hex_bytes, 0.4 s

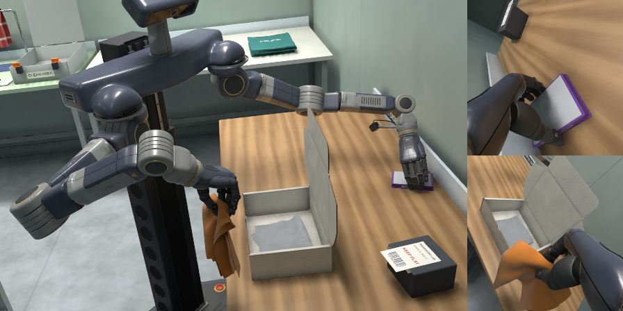R -90 594 879, 7 100 5, 80 -9 59, 0, tips 16 35 125, 21 51 126, 8 50 126, -13 47 121, -28 49 110. L 496 844 1326, 26 96 -8, 30 0 95, 80, tips 15 0 126, 21 -95 126, 4 -95 125, -13 -94 122, -28 -93 108. Base. Camera 860, -5 47 88, 99 10 0

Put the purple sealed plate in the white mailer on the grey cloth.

800800800800800800FFF8008008008008008008008008008008008008008008008008008008008008004A780079881E7F78268078007FA7FC8007F37FF8007D27F4800800800
